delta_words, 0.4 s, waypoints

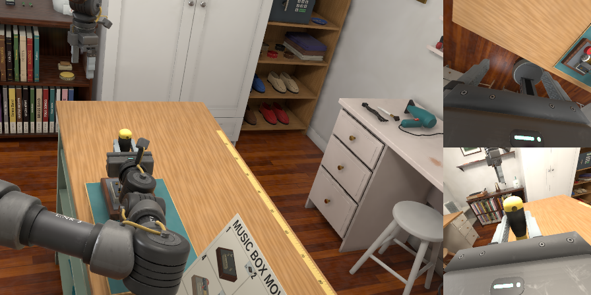R -127 685 1082, -31 3 95, 95 -2 31, 33. L -322 631 1412, 0 100 0, 59 0 -81, 110. Base. Camera 910, 10 51 86, 98 -20 0

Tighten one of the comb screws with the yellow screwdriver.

R right 2 down 4 away 1 tipnear 1 cw 9 close 33 L away 1 B500500500
